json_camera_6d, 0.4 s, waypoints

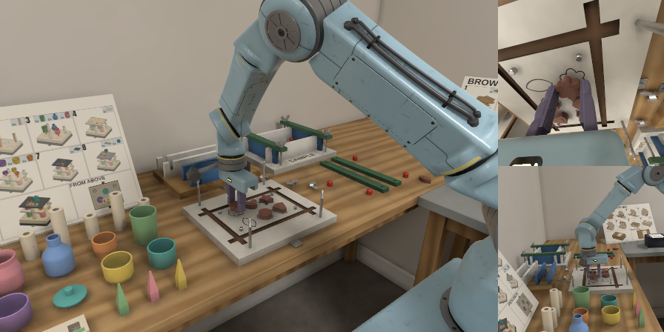R -39 83 848, 1 92 38, -58 -31 75, 32. Camera 1251, -1 -92 -39
{"arm": {"position": [-0.039, 0.083, 0.848], "rotation": [-0.813, 0.230, -0.534, -0.582, -0.309, 0.753], "gripper": 0.032}}

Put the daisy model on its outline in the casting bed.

{"arm": {"position": [-0.042, 0.090, 0.855], "rotation": [-0.813, 0.230, -0.535, -0.582, -0.308, 0.752], "gripper": 0.028}}
